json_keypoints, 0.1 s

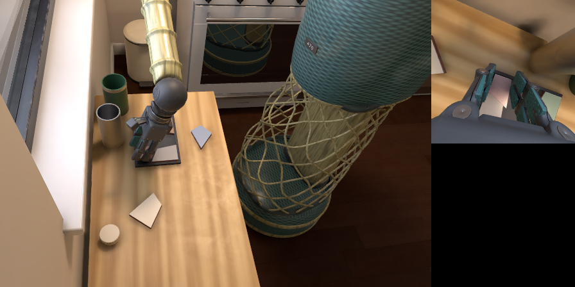R 794 44 56, 36 -7 -93, -21 -98 -1, 40. Camera 976 651 925, -36 -49 -79, -88 45 12
{"arm": {"points": [750.5, 52.4, 167.3, 800.2, 73.0, 55.9, 787.6, 14.4, 55.5]}}

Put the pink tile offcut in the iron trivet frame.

{"arm": {"points": [750.3, 53.1, 165.0, 798.9, 68.7, 53.6, 788.4, 20.0, 53.3]}}
